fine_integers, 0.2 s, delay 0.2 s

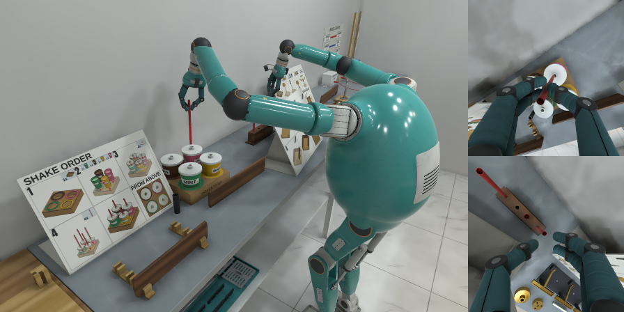R 609 -63 240, 28 7 -96, 87 -45 22, 22, tips 0 -20 145, 12 19 146, -12 19 146. L 519 491 305, 25 13 -96, -33 -92 -21, 2, tips 0 10 146, 12 -7 146, -12 -11 147. Base. Camera -508 1096 722, 68 -55 -48, -63 -78 0
60889,-6341,24034,25664,16024,4206,2218,0,-2045,14511,1151,1878,14609,-1152,1887,14606,51922,49116,30537,-28968,5339,-3377,185,0,1017,14592,1152,-699,14557,-1151,-1058,14684,0,0,0

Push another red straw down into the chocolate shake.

61654,-5370,20664,25680,16028,4306,2190,0,-2050,14505,1152,1818,14600,-1152,1826,14599,51877,48898,29248,-29045,5345,-3327,0,0,783,14513,1151,-710,14554,-1151,-694,14566,-3,-1,1
